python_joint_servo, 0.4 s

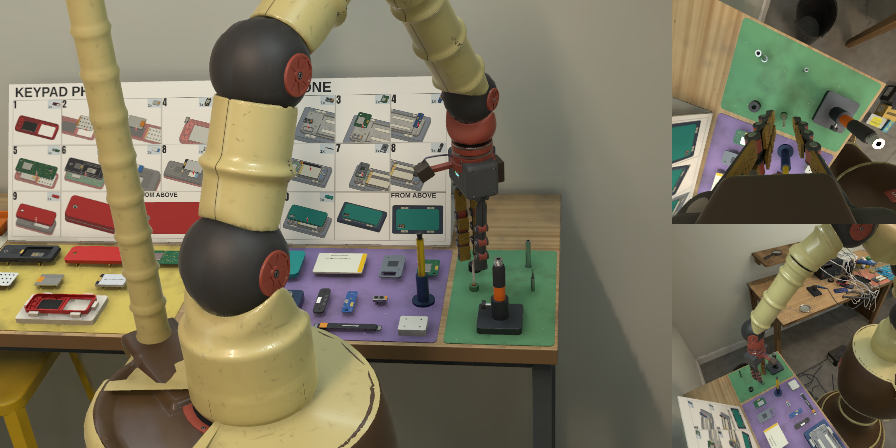R joints -26 24 29 93 0 34 40, 538 246 70, 0 0 -100, -25 -97 0, 28. Torso joints 255. Camera -351 -1052 1021, 39 78 -49, 87 -49 -10
arm.servo_j([-0.449, 0.417, 0.507, 1.625, 0.004, 0.590, 0.695])
arm.gripper.move(0.028)
torso.move(0.255)

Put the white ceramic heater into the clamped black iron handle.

arm.servo_j([-0.449, 0.451, 0.525, 1.610, 0.006, 0.551, 0.693])
